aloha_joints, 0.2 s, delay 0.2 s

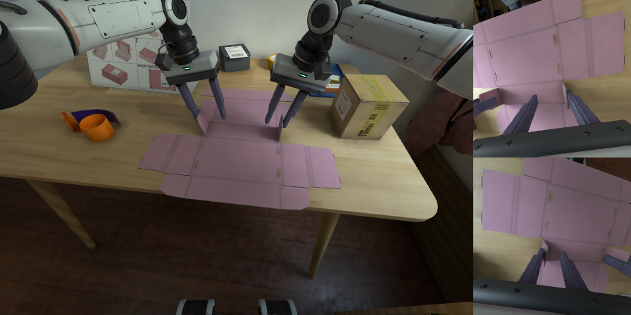R joints 93 25 -89 65 100 -84 48, 587 -115 66, 3 22 -98, 12 97 22, 41. L joints 101 11 -110 45 122 -80 24, 611 79 66, -3 -23 -97, 12 97 -23, 70. Torso joints 209. Base. Head 0 50. Camera 147 0 424, 64 0 -77, 0 -100 0
[1.764, 0.184, -1.919, 0.789, 2.137, -1.396, 0.411, 0.55, 1.624, 0.429, -1.545, 1.141, 1.742, -1.466, 0.830, 0.32, 0.209, 0.000, 0.000, 0.000, 0.001, 0.872]

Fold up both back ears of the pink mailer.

[1.723, 0.158, -1.904, 0.782, 2.187, -1.332, 0.413, 0.31, 1.568, 0.395, -1.510, 1.121, 1.749, -1.386, 0.832, 0.32, 0.209, 0.000, 0.000, 0.000, 0.002, 0.872]
